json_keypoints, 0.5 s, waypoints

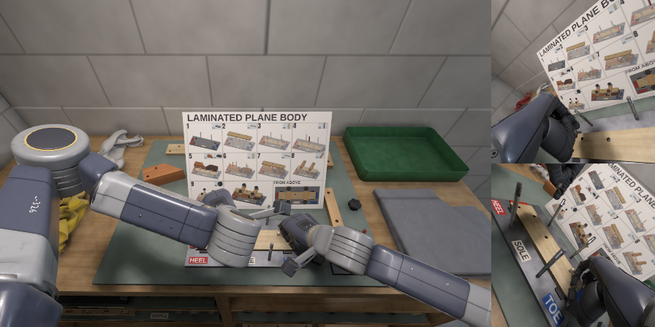R 397 -124 40, 5 0 -100, 90 43 5, 0, tips 18 36 106, 21 54 108, 7 45 63, -10 44 56, -22 42 51. L 418 49 136, 16 2 -99, -91 -37 -16, 0, tips 21 -44 80, 18 -48 125, 6 -43 74, -10 -41 66, -22 -39 60. Base. Head 0 46. Camera 113 -1 646, 69 0 -72, 0 -100 0
{"right": {"points": [390.6, -123.1, 159.4, 388.1, -127.9, 39.1, 406.1, -119.3, 40.1], "thumb": [17.8, 36.2, 106.0], "index": [20.9, 54.1, 107.6], "middle": [6.7, 44.6, 62.9], "ring": [-10.1, 43.6, 55.8], "little": [-22.0, 42.0, 51.1]}, "left": {"points": [398.4, 46.2, 254.2, 408.9, 45.1, 134.2, 427.2, 52.6, 137.4], "thumb": [21.2, -44.0, 80.4], "index": [17.6, -47.8, 124.6], "middle": [6.5, -43.4, 74.2], "ring": [-9.7, -40.5, 65.9], "little": [-21.8, -38.8, 60.0]}, "base": [0.0, 0.0, 0.000], "head": [-0.001, 0.802]}

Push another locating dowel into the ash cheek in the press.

{"right": {"points": [390.7, -123.0, 158.0, 383.2, -130.2, 37.5, 410.8, -117.1, 38.9], "thumb": [17.9, 27.5, 107.0], "index": [18.8, 65.6, 107.7], "middle": [6.7, 43.6, 67.9], "ring": [-10.1, 41.6, 58.8], "little": [-21.0, 40.0, 54.2]}, "left": {"points": [398.5, 46.1, 254.2, 409.1, 45.1, 134.2, 427.3, 52.5, 137.4], "thumb": [21.5, -44.8, 80.6], "index": [16.9, -48.5, 124.2], "middle": [6.6, -43.5, 74.7], "ring": [-9.7, -40.1, 66.0], "little": [-21.7, -38.8, 60.0]}, "base": [-0.1, 0.2, 0.000]}
